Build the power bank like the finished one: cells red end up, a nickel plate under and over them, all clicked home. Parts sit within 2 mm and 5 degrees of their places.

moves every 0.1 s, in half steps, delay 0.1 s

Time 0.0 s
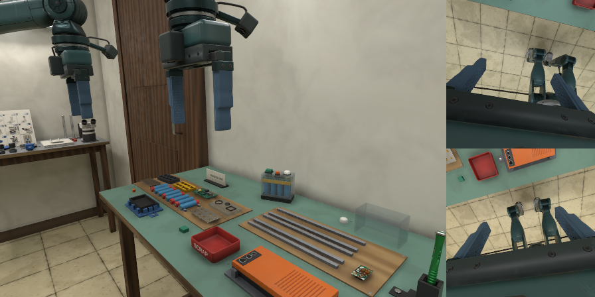C512 R484514347499600500561500421110e508471276 L416512395500600500561500420111e342469388

hold
B500501500
B501503500
B502506500
B503509500
B504512501
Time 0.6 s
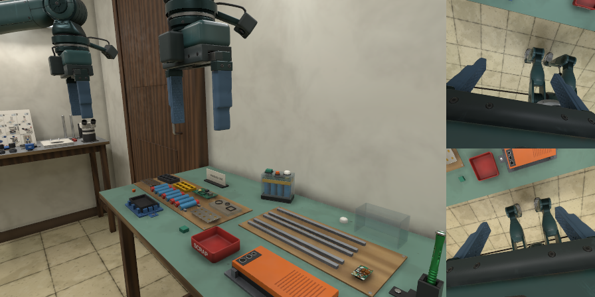C512 R484514349499600500561500421110e508471279 L415512396500600500561500420111e341469390

B505515501
B506518500
B507521500
B508523501
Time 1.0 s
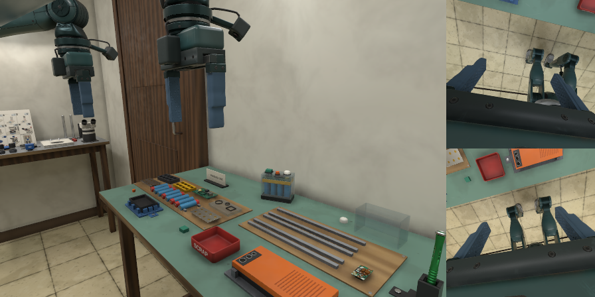C512 R482514354499600500561500421110e506471284 L413512402500600500561500421111e339469395

B509525501
B509528501
B510530501
B511532501
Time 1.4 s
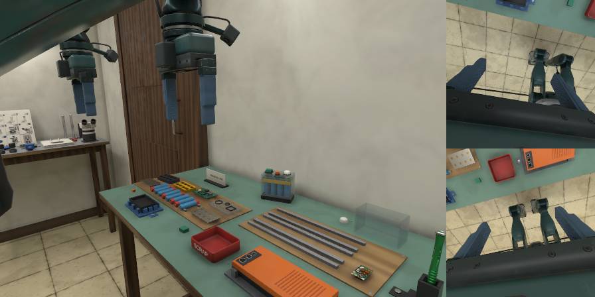C512 R478514365499600500561500421110e502471295 L409512413500600500561500421111e336468405

B511534501
B512536501
B512537501
B513538501
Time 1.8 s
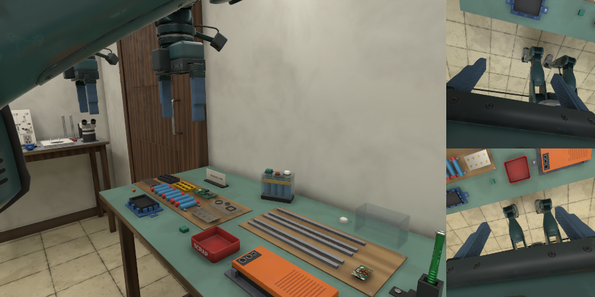C512 R472514380499600500562500421110e497471309 L404512427500600500561500421111e330468420

B513539501
B513539501
B513540501
B513540501
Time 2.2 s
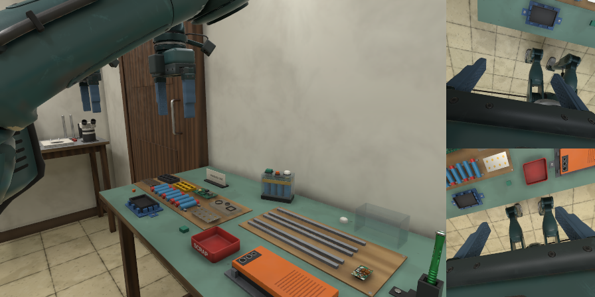C512 R466514397499600500562500421110e491471326 L398512444500600500561500421111e324469436

B514541501
B514540501
B513540501
B513539502
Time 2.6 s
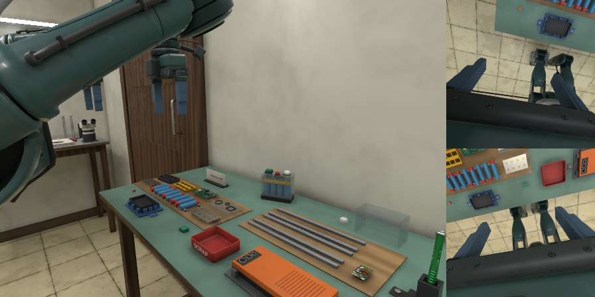C512 R460514414499600500562500422110e485471344 L391512461500600500562500421111e318469453

B513538502
B512537501
B512536501
B511535501
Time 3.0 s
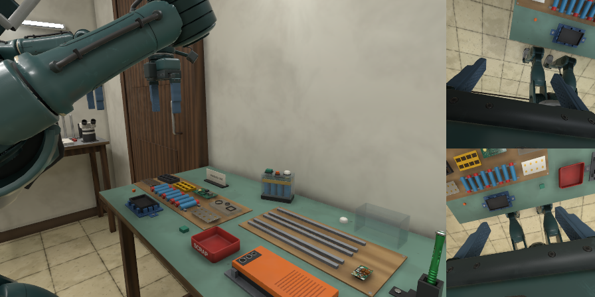C512 R453514433499600500562500422110e478471364 L384512479500600500562500422111e310469473

B511533501
B510530501
B510528501
B509526500
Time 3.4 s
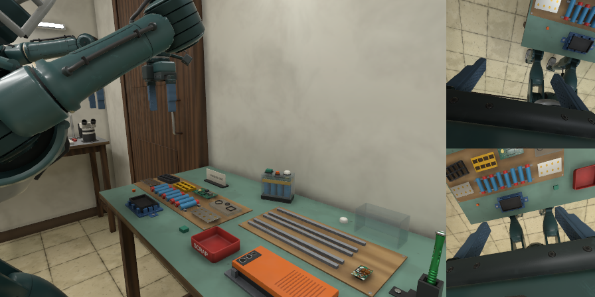C512 R448514445499600500563500422110e474471375 L379512491500600500562500422111e306469483

B508524500
B507522501
B506519501
B505516501
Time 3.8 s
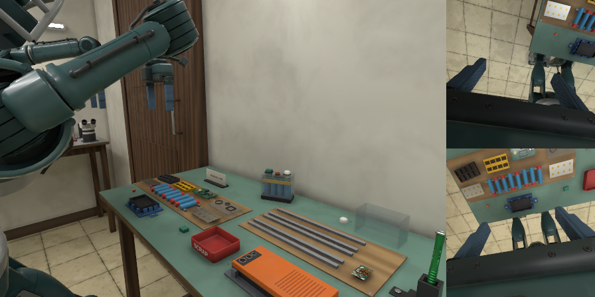C512 R444514455499600500563500422110e470471385 L375512502500600500562500422111e302469493

B504513500
B504510500
B503507500
B501504500
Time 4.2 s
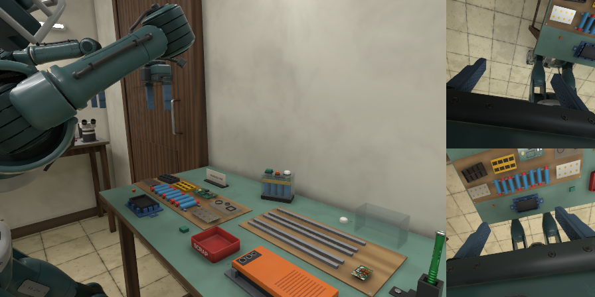C512 R442514461499600500563500422110e468471391 L373512507500600500562500422111e299469499

hold
hold
hold
hold
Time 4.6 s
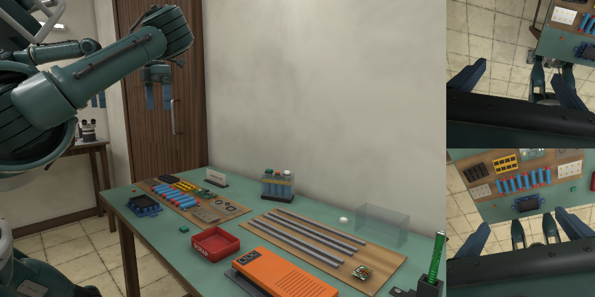C512 R442514462499600500563500422110e468471392 L372512508500600500562500422111e299469500

hold
E499500
E486499
E459497
E429494
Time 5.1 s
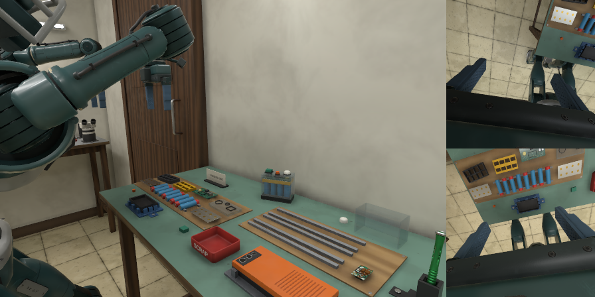C512 R442514462499600500563500422110e468471392 L372512508500600500562500422111e299469499

E410492
E412493
E436495
hold
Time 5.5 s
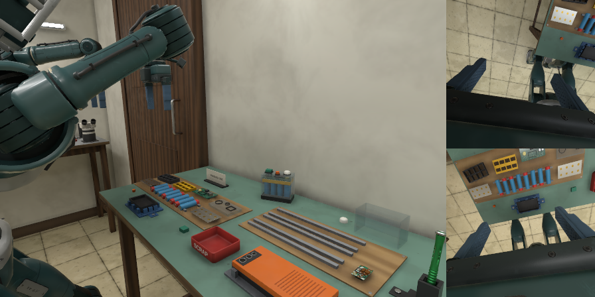C512 R442514462499600500563500422110e468471392 L372512508500600500562500422111e299469500

hold
hold
hold
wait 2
R510518490500500500492
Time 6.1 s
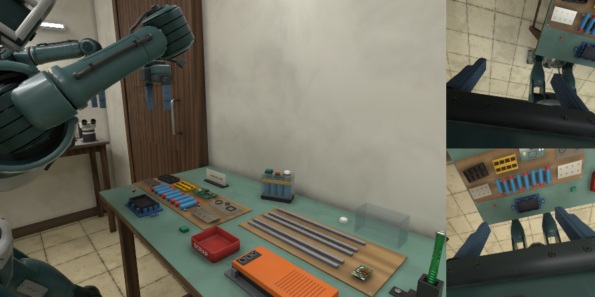C512 R442514462499600500563500422110e468471392 L372512508500600500562500422111e299469500

R522536479
R534554471
R540564466
R547576461
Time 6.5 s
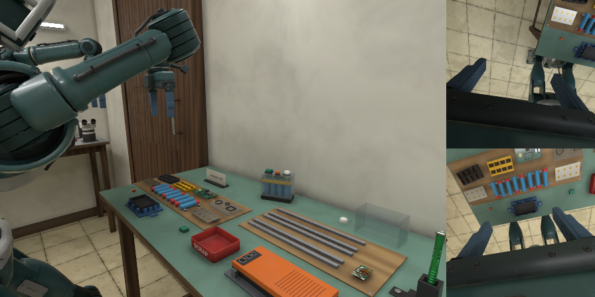C512 R446520458499600500563500422102e472474388 L372512508500600500562500422111e299469500

R551582456
R552584452e534538445
R550584453
R552584455
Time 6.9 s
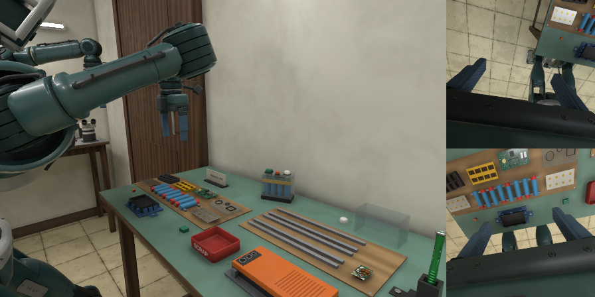C512 R456538449499600500563500422102e480483377 L372512508500600500562500422111e299469500

R553586453
R553586453
R552584455
R552584455500500497500e511536455
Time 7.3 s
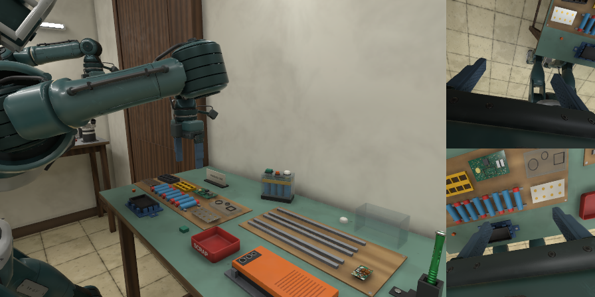C512 R467556439499600500563501422102e485493366 L372512508500600500562500422111e299469500

R551582456e507532459
R545574460
R538566466
R523556480
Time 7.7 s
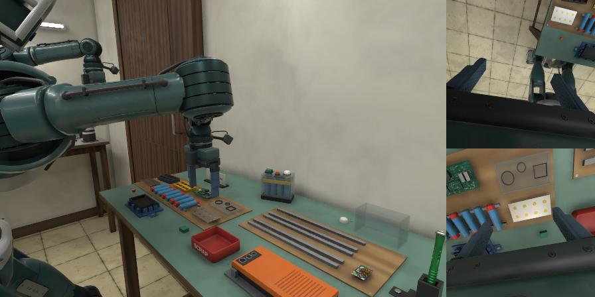C512 R479575429500600500563500422102e487502356 L372512508500600500562500422111e299469500

R510546490
R503526497
R501508498
hold
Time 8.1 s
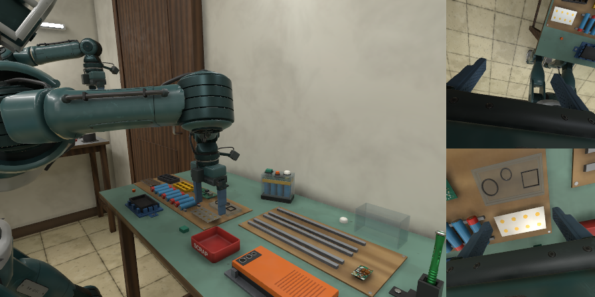C512 R481583427500600500563500422102e487505355 L372512508500600500562500422111e299469500

hold
R501506506
R501512508
R501514506
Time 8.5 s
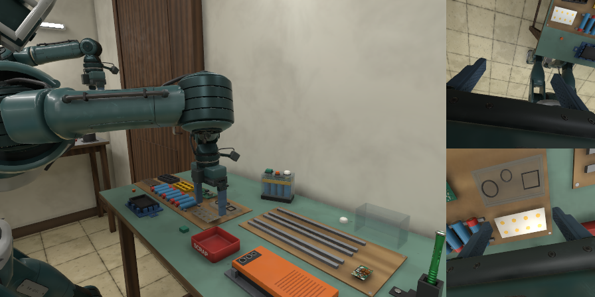C512 R481584428500600500563500422102e487505356 L372512508500600500562500422111e299469500

R500512503
R500510500
R500510500
R500508500
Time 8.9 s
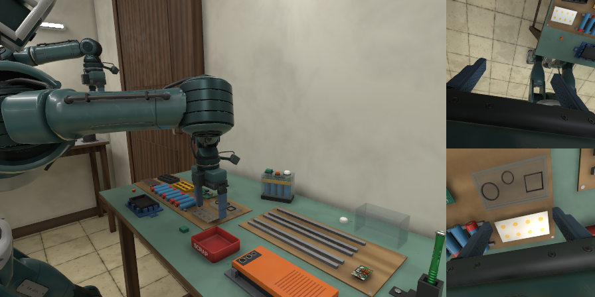C512 R481586428500600500563500422102e487507357 L372512508500600500562500422111e299469499

R500506500
hold
hold
R500500500500500500484
hold
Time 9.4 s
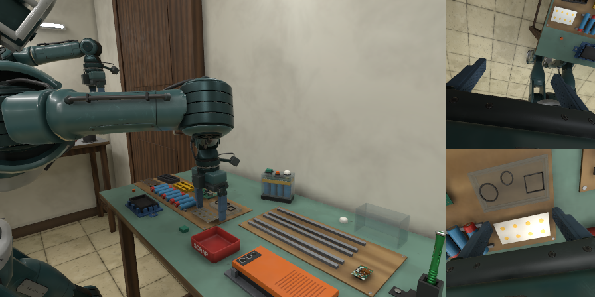C512 R481587428500600500563500422102e487507357 L372512508500600500562500422111e299469499

hold
hold
R500496500
R497482500501500498500
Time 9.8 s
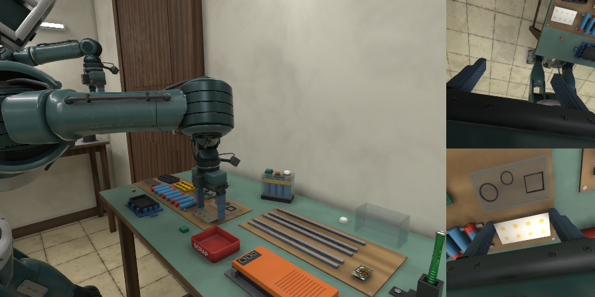C512 R481587428500600500563500422090e487507357 L372512508500600500562500422111e299469499

R489466504504500495496
R466464514506500492500
R442472525509500489500e499478517
R420476533511500486500
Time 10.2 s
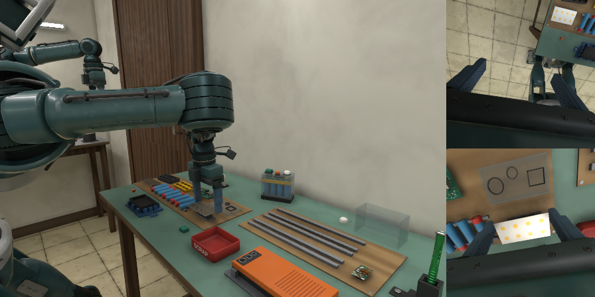C512 R478582429503600502563500422090e487505356 L372512508500600500562500422111e299469500

R406478537513500484500
R401478541515500484500
R401478541515498484500
R401478541514500483500
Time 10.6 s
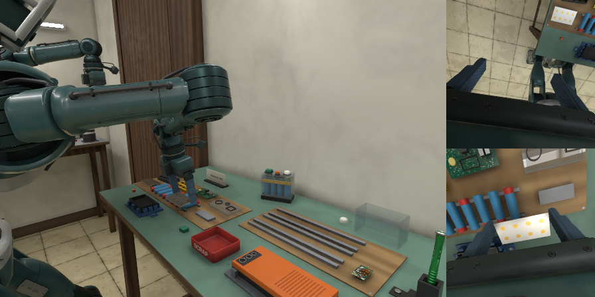C512 R457576438516598513563500422090e486501371 L372512508500600500562500422111e299469499

R402478539514500483500
R411480537514500486500
R424486531512500489500
R447502521508500491500
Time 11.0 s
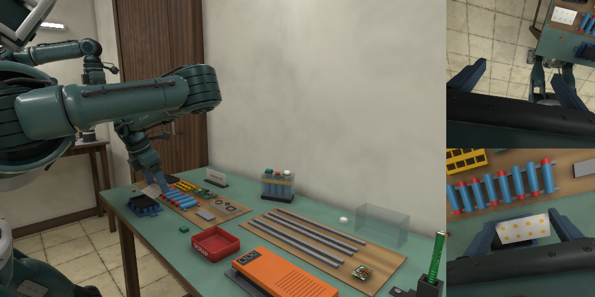C512 R439572445526594522563500423090e481499387 L372512508500600500562500422111e299469499

R467516512506500492500
R487516507
hold
hold
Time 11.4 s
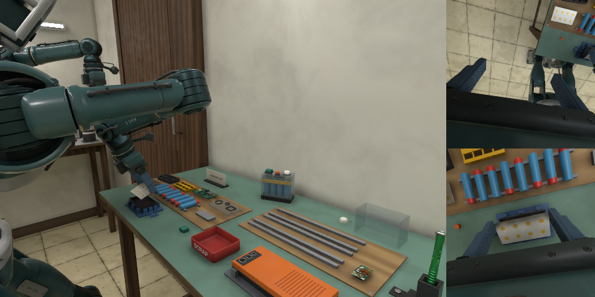C512 R431574448531591526563500423090e475501397 L372512508500600500562500422111e299469499

hold
R498516499
R497530497
R498530499
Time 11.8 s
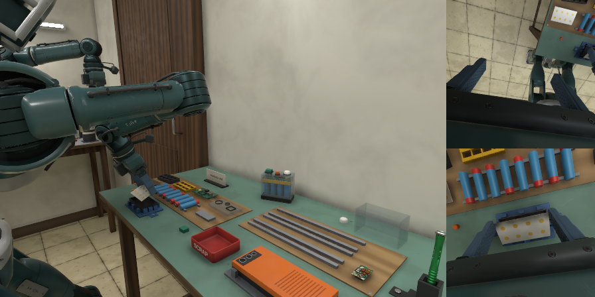C512 R430576448531591526563500422090e475501397 L372512508500600500562500422111e299469499

R500520500
R501514498
R501512498
R500510500e495496506
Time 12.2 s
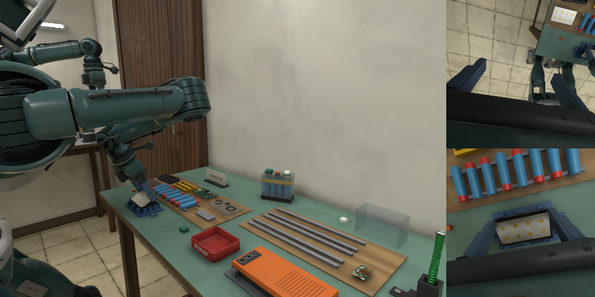C512 R430580448531591526563500423090e475504398 L372512508500600500562500422111e299469499

R500506500e496494505
R500502500e499498502
Re501504498
hold
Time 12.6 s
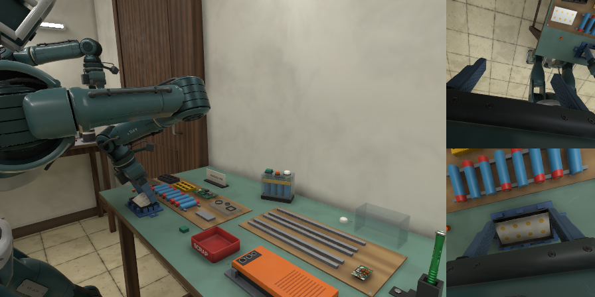C512 R430582448531591526563500423090e475504399 L372512508500600500562500422111e299468500

hold
R500500500498500499510
R500500500498500499509
R500500500500500500500
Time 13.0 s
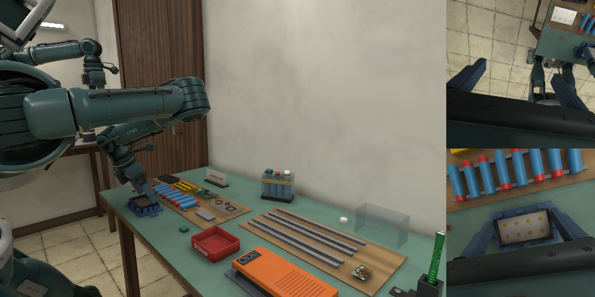C512 R430582448532591525563500423100e475504399 L372512508500600500562500422111e299468500

hold
R500496500
R498482499
R503464497499500502500
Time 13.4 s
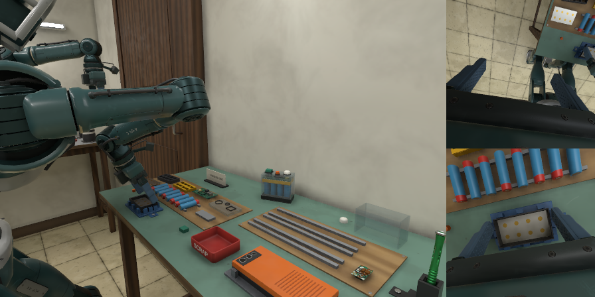C512 R430581448531591525563500423099e475504399 L372512508500600500562500422111e299468500

R511450486496500505500
R527448470495500506500
R544458448492500509500
R561468431491502511500
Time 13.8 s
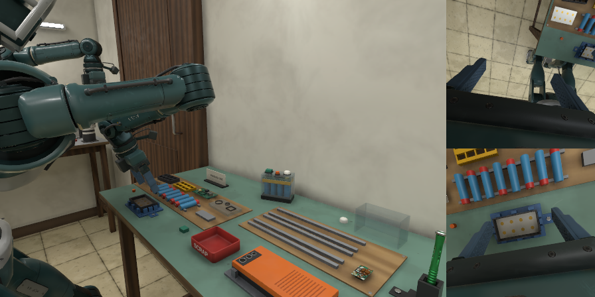C512 R434571443528593523563500423099e478498393 L372512508500600500562500422111e299468500

R567474423491502511500
R567476420491500511500
R568476419491500511500
R570476420491500511500
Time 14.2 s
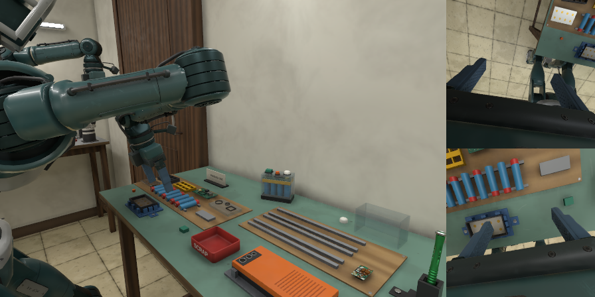C512 R448565427520596517563501422099e486495366 L372512508500600500562500422111e299469500

R570476420490500510500
R570476420488500511500
R570476420488500511500e471506387
R568476421491502511500
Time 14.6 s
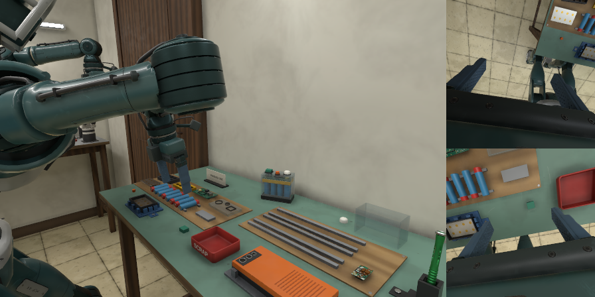C512 R463560410512599510563501422099e484496337 L372512508500600500562500422111e299469500

R568476421491500511500
R567476423490500510500
R559480430491500508500
R550482440492500507500
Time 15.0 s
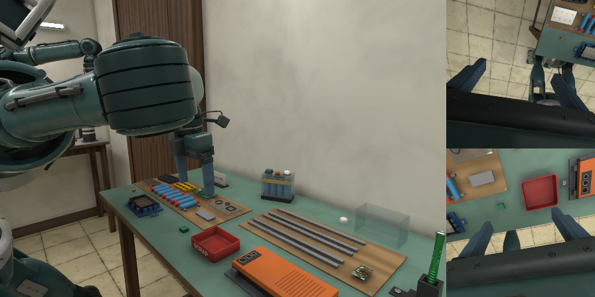C512 R478555394504600504563501422099e476500317 L372512508500600500562500422111e299469500

R540486453492500507500
R532488464
R518494481497500503500
hold
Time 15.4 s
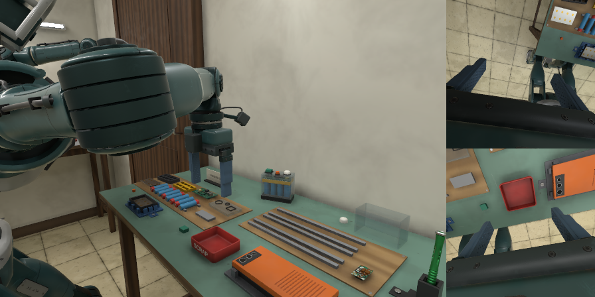C512 R486552384500600501563500422099e472502310 L372512508500600500562500422111e299468500

hold
hold
R500500500
hold
L501502506501502498500
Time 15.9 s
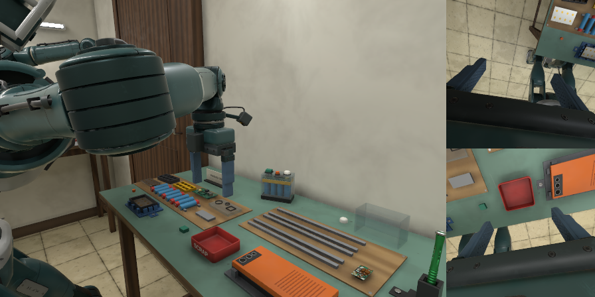C512 R486552384500600500563500422099e472502310 L372512508500600500562500422111e299468500

L500506510504504495500
L500508516505506494500e488508498
L499510520506508492500e487508494
L501512527510510490500e484512495
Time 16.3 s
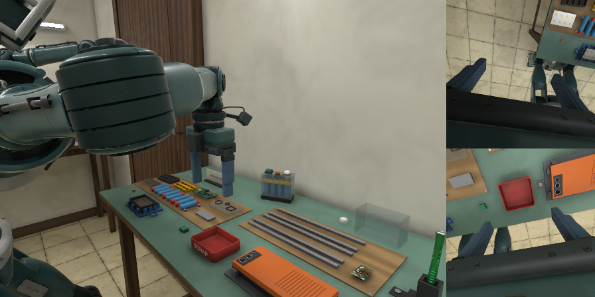C512 R486552384500600500563500422099e472502310 L372513511504600502560500420111e298470500

L502516530512512489500e481520498
L504516534516514487500e478522498
L505518535517518485500e476526498
L508520538520522485500e477530500
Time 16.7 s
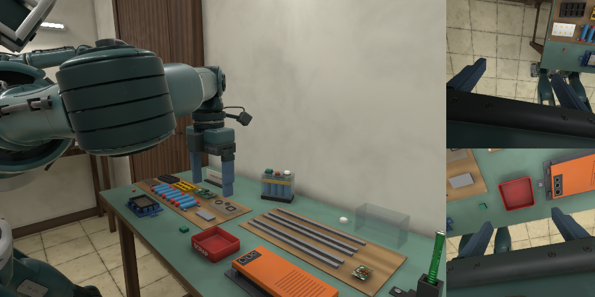C512 R486552384500600500563501422099e472502310 L373516517513598511552503415111e294474499

L511522540521524486500e477532500
L516520541525528484500e479538501
L521520538528532484500e480542502
L526520534530536485500e481546505
